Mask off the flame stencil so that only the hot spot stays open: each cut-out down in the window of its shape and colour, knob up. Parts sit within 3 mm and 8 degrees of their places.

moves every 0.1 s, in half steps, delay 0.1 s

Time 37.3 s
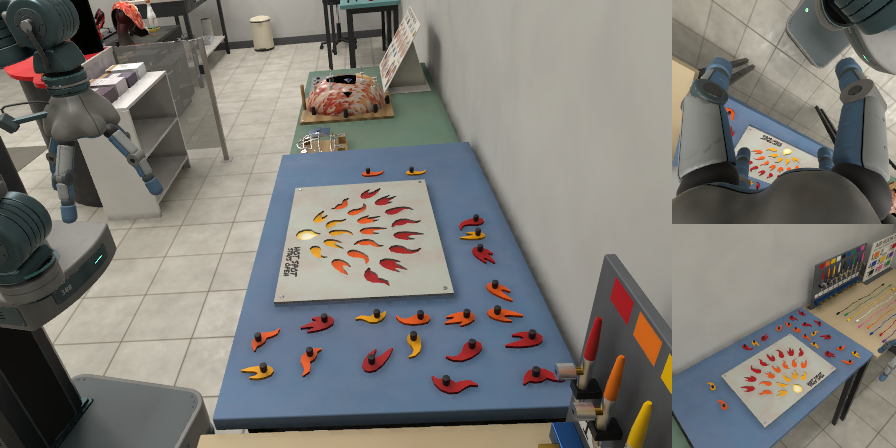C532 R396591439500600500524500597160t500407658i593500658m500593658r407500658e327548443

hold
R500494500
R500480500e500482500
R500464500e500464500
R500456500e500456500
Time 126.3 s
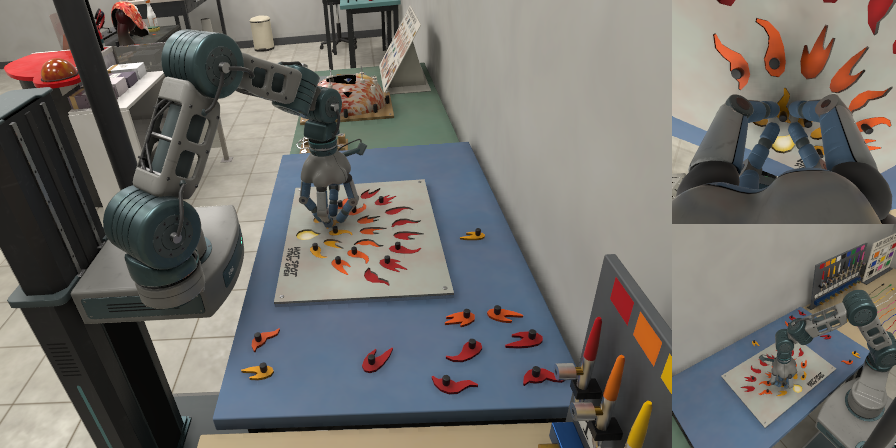C532 R485649498500600500478500402024t500478657i522500658m500522658r478500657e445548450

R557484489500450500500
R588494480500424500500
R607500475500408500500
R612500471500404500500e566528505
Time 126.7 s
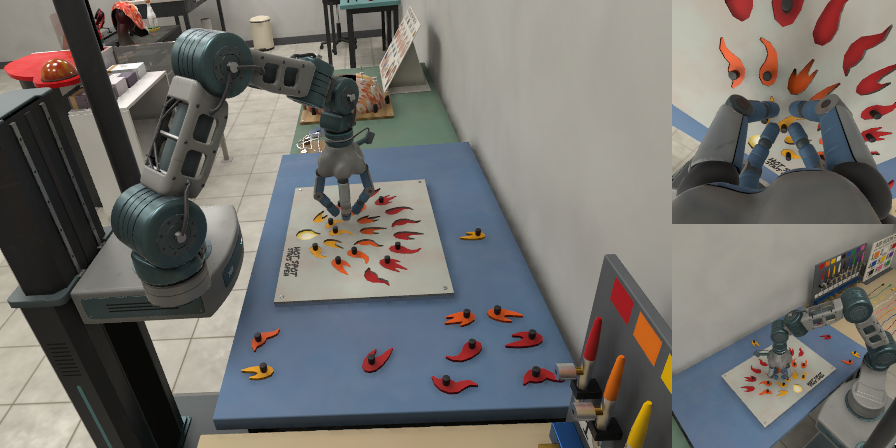C532 R496645495500600500513500401024t500478657i522500658m500522658r478500657e451549449

R613500473500402500500e566534505
R613500473499402498500
R613502475501402498500
R611500474501402498500
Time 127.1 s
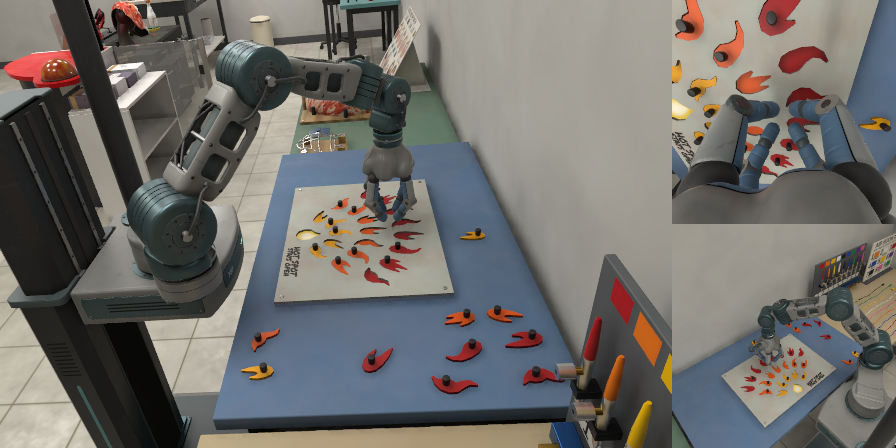C532 R521645489499600500575500434024t500479657i522500658m500522658r478500657e466555450

R610500472499402498500
R613500473499404498500e578548512
R610504476500406500500e578552514
R601512476499412498500e573554515
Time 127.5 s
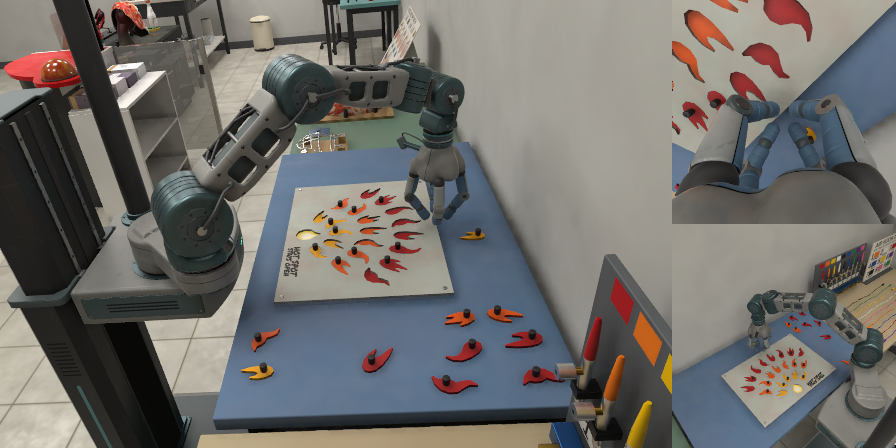C532 R545645483499600500600501500024t500479657i522500658m500522658r478500657e482564452

R583516484501428498500
R555518489499452498500
R529514494499474498500
hold
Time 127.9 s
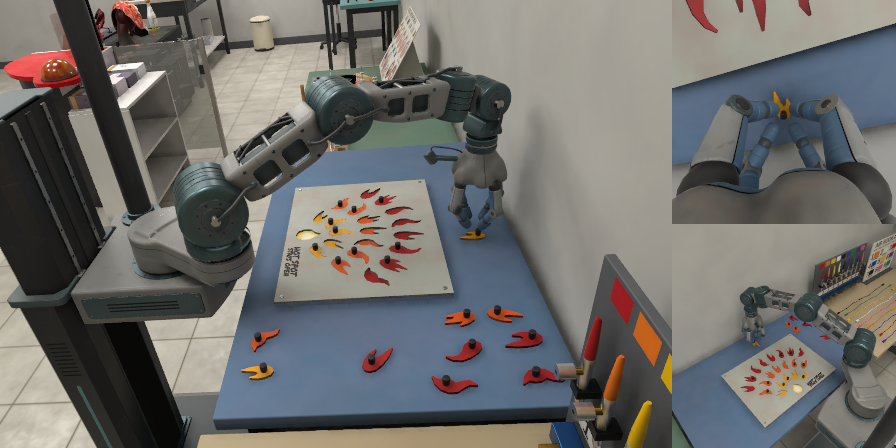C532 R563648479499600500586501551024t500479657i522500658m500522658r478500657e496574454

R500500500499498498500
hold
R500500500
hold
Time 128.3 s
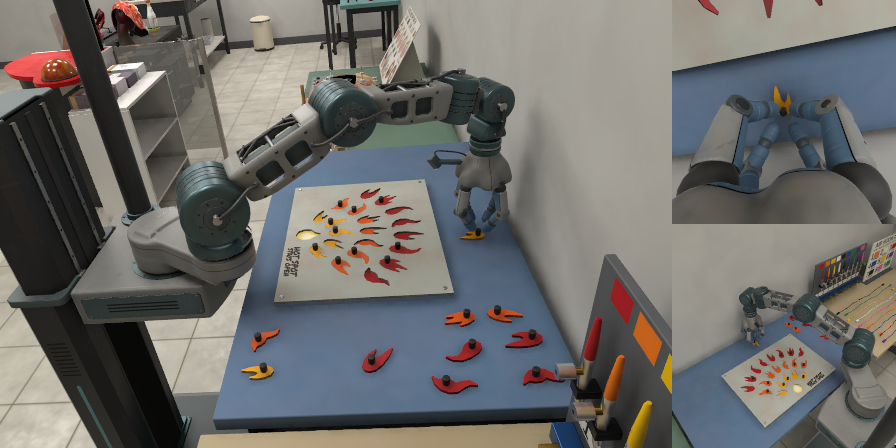C532 R564649479500600500584500555024t500479657i522500658m500522658r478500657e497575455

R500508500t500505500i495500500m500494500r505500500
R500520500
R499526498t500505500i495500500r505500500
R499518498t500505500i495500500m500494500r505500500
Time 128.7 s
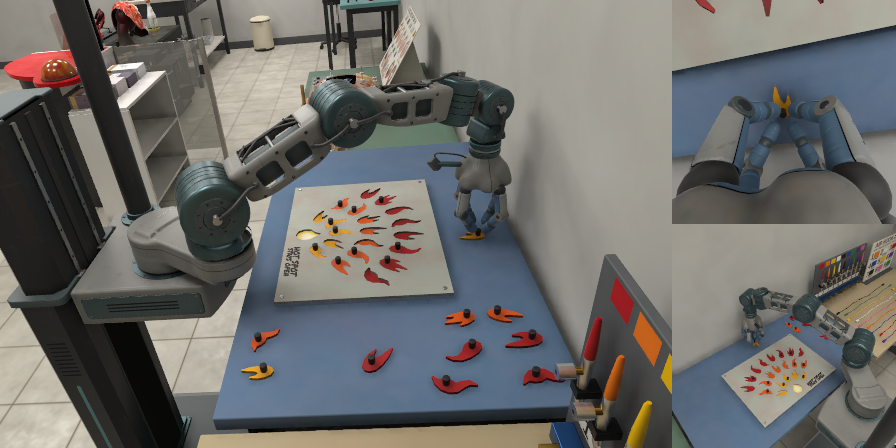C532 R564651479500600500584500555018t500482657i520500658m500519658r481500657e497575455

R500510500t500505500i495500500m500494500r505500500
Rt500505500i495500500m500494500r505500500
Rt500501500i494500500m500499500r505500500
Ri499500500r503500500
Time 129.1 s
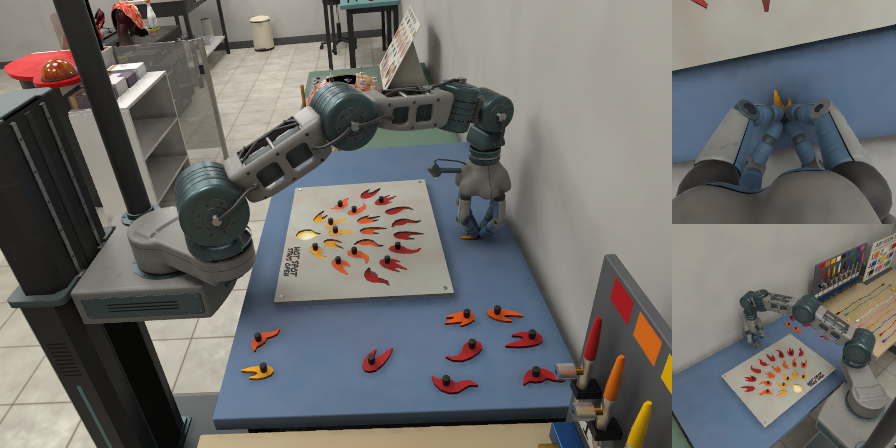C532 R564654479500600500584500554008t500486658i515500658m500514658r486500658e497576455

Rt500505497i493500496m500491495r506500496
Rt500510495i487500492m500484492r512500493
Rt500513493i482500489m500480489r517500490
Rt500512494r516500491
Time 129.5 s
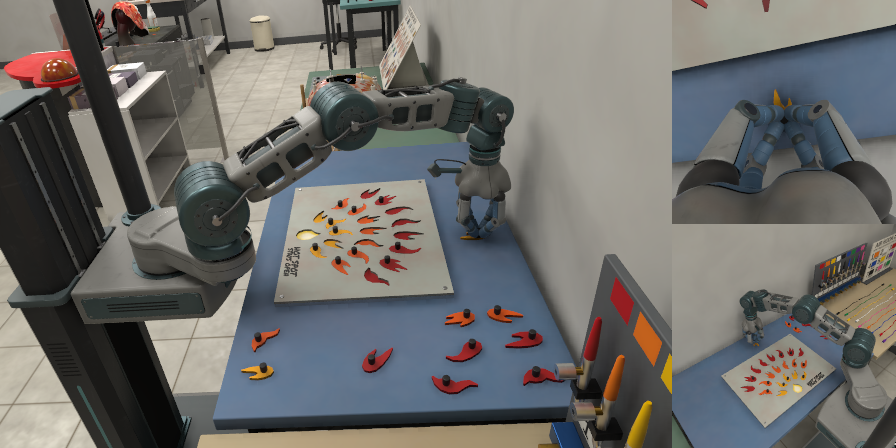C532 R564654479500600500584500555006t500487657i513500658m500513658r488500657e497576455

Rm500482490
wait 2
R500484500
R496468501500502500500
R479458506500514500500
